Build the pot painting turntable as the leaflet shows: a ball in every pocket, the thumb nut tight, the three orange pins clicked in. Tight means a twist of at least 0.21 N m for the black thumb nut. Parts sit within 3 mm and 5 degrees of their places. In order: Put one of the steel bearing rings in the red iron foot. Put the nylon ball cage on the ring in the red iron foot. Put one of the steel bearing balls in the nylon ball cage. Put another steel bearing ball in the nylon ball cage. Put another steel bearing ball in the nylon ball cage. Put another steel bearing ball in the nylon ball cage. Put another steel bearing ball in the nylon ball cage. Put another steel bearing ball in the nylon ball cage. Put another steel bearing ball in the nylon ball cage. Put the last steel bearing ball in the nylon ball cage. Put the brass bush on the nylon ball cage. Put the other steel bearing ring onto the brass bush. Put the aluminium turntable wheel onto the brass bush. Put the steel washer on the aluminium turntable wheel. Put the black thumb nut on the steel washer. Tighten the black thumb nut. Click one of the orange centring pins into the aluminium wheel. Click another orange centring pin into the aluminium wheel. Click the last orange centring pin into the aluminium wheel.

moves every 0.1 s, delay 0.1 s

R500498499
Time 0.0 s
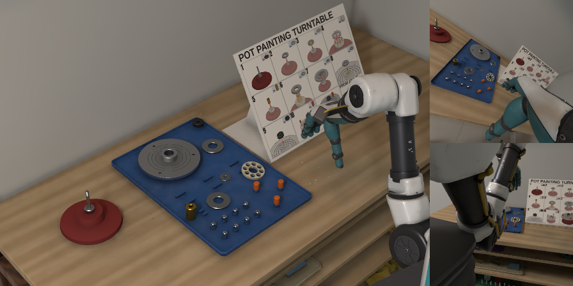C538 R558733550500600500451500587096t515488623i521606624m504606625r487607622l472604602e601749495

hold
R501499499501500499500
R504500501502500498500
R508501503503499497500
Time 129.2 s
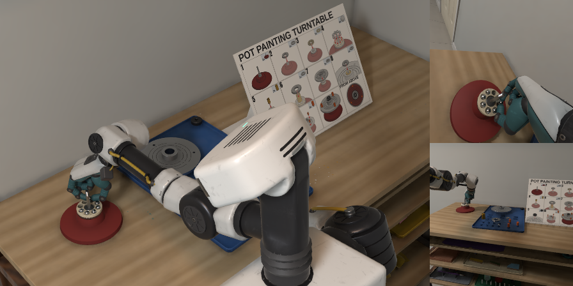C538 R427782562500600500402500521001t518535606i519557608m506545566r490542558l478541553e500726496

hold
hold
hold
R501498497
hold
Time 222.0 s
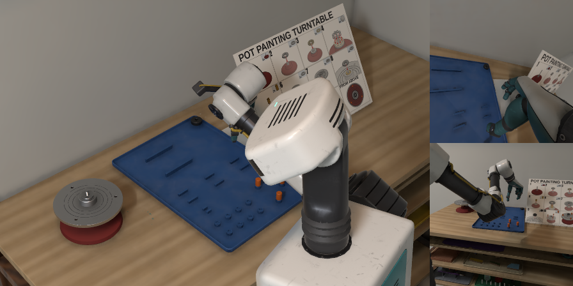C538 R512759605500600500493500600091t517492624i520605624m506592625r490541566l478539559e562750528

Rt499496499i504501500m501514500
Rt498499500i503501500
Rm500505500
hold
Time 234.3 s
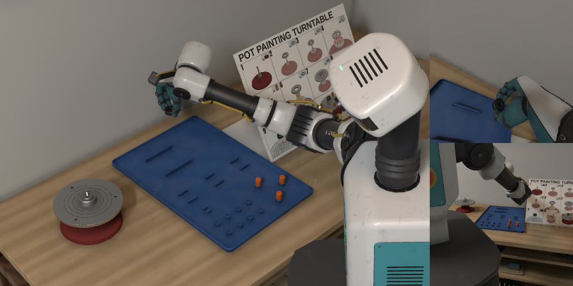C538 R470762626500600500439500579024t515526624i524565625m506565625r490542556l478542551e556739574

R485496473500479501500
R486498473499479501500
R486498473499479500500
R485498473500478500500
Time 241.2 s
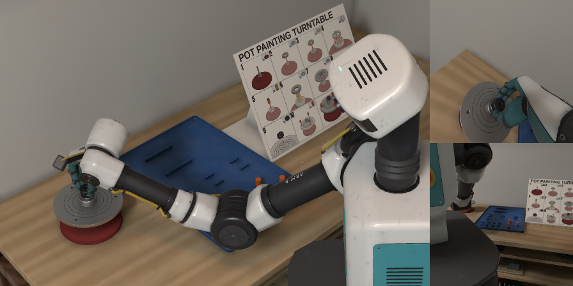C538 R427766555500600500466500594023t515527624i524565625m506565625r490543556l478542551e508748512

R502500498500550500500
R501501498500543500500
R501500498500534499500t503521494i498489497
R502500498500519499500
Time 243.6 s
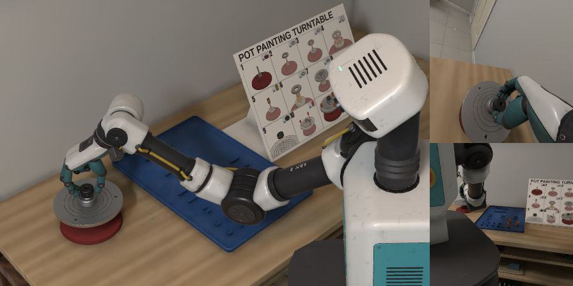C538 R428767555501600501404501473033t515523624i524571625m506571625r490540561l479539555e517748537

R501497499498452501500m501500500r500500502
R501497499499461500500r500500502
R501497500500466499500r500500502l500500501
R502498499500472500500l500500501
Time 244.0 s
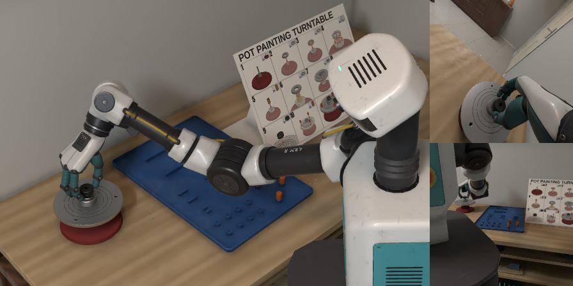C538 R428767555500600501438500421033t515523624i524571625m507571625r490539564l479538557e508733540

R502497498499483500500r500501502
R502498498500494500500l500501501
hold
Rl500501501
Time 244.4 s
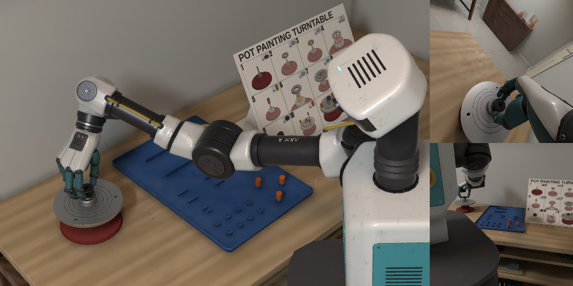C538 R428767555500600500456500410033t515523624i524571625m507571625r490540566l479539559e504726540

Rt500502500i500497500m500496500
R502498498500501500500t500504500i500496500m500495500
R502498498500502500500i500496500m500495500
R502498499500503500500t500499500i500495500m500497500
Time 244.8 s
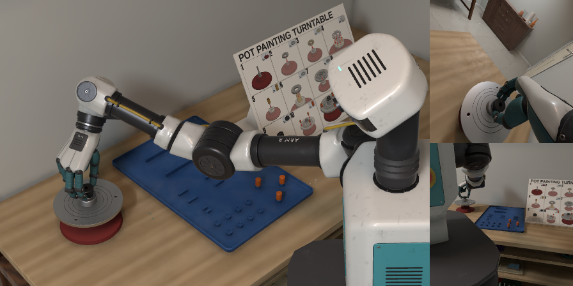C538 R428767555500600500454500411028t515524624i524568625m507567625r490540566l478539559e505727540

R501498499500505500500t501505499i500498500m499497499
R501498499500515500500t502514496i499495498m499493497r500500497l501500498
R502498499500527500500t502520495i499494498m499491496
R502498499500535501500t502515496i499495498m500494497r500500497l501500497
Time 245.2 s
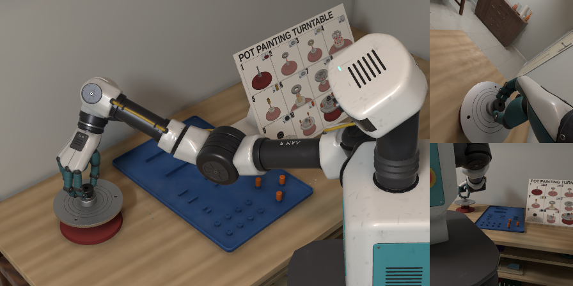C538 R428767555500600500439500421025t515525624i524566625m506566625r490540564l479539558e509735541

R502498499500542501500t502515497i499494499m500493498r500500497l501500497
R501498498500550500500m500491497r500500497
R501498498500557500500i499493498r500500497l500500498
R501498498500560500500t502517495i499491497m500489496r500500497l500500498
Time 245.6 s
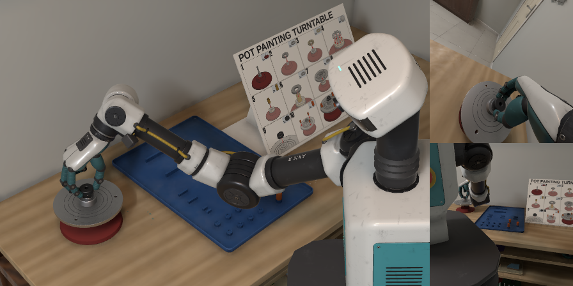C538 R428767555500600500401500483025t515527624i524566625m506567625r490540560l479539555e518750537

R501498499500562500500t502519494i499490497l500500498
R501498499500563500500t502520494m500488495r500501497l500501498
R501498499501563499500l500501498
R501498498501562499500
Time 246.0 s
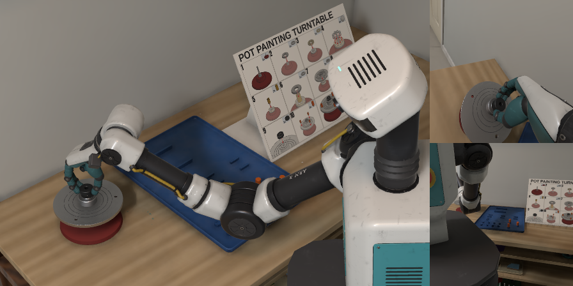C538 R428767555499600499416500554024t514527624i524566625m507567625r490541558l479540552e516755520

R502498498501562499500
R502498498501563499500t503520494r500501499l500501499
R502498499500560499500
R502498498500552499500
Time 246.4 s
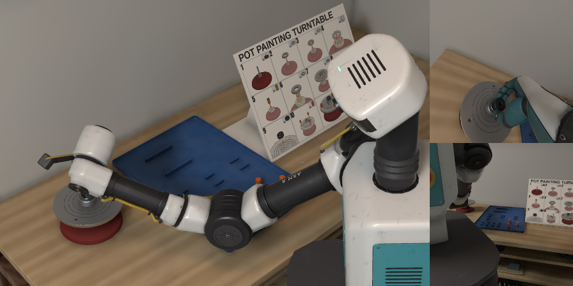C538 R428767555499600500482500598024t515527624i524566625m507567625r490541556l478541551e506745511

R502498498500545499500i498490497r499502499l500501500
R502497498500535499500
R502497498500520499500
hold
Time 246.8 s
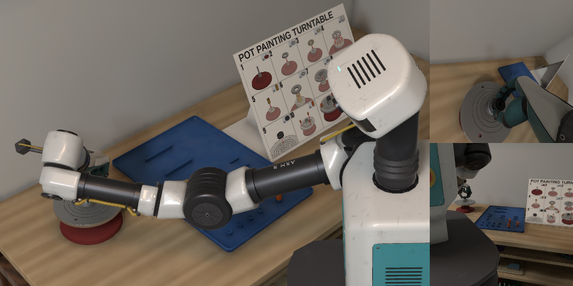C538 R427767555499600500530500596024t515527624i524566625m507567625r490543556l478542551e498731510

hold
hold
R502498498500499499500t501511497i499495499m499493498
R502498498500497499500t500501500i500499500m500499500
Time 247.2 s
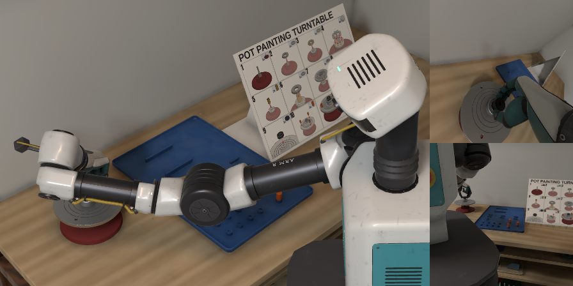C538 R428767555499600500530500595025t516527624i524566625m507567625r490543556l478542551e498730510

R502498498500496500500t500498500i500502500m500502500
R502498498500493500500t500497500i500503500m500503500
R502498498500480500500
R501499499500466500500
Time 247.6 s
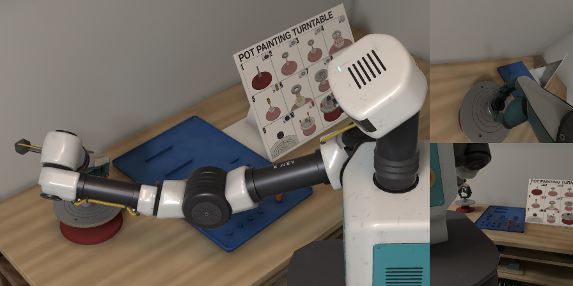C538 R428766555500600500519500598031t516524624i524569625m507570625r490543556l478542551e500735510

R501499499500456500500
R501498499500448500500
R502498499500441500500
R502498500501438500500
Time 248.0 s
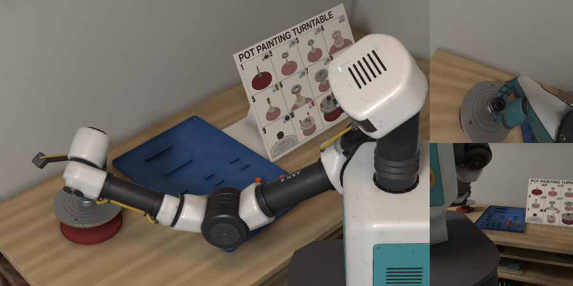C538 R428767555500600499453500588032t516523624i524570625m507570625r490543556l478542551e510750512

R501498500501438500500
R500498499500438500500
R500498499500438500500
R501498499499438500500m500501500r500499502l500499501
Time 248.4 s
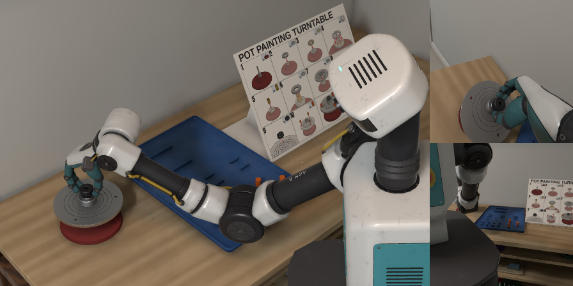C538 R428767555500600501403500524032t516523624i524570625m507570625r490543556l478542551e518755526

R501498499499438500500i500501500r500498504l501498503
R501497499499439500500r501497505l501498506
R501497499499442500500i499501500r500499506l501499503
R501497499499452500500
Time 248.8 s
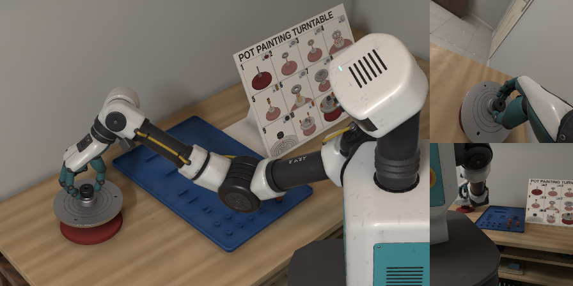C538 R428767555500600501416501446033t516523624i524571625m507571625r490540561l479540556e515744539

R501497499499461500500r500500504l500500502
R502497500499466500500r500500502
R502497499499472500500t499500500r500500502
R502497498500483500500l500500502
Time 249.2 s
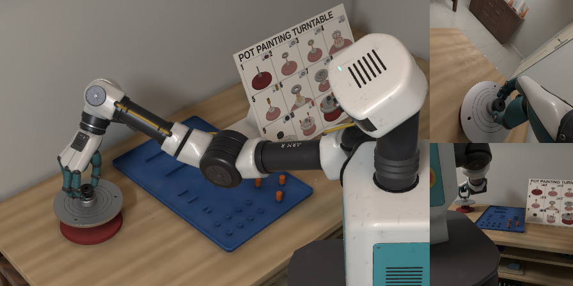C538 R428767555500600500450500413033t516523624i523571625m507571625r490541565l478540557e506729540

Rm499500500r500500501
hold
Rl501499501
Rt500502500i500497500m500496500
R501498499500501500500t500504500i500496500m500495500
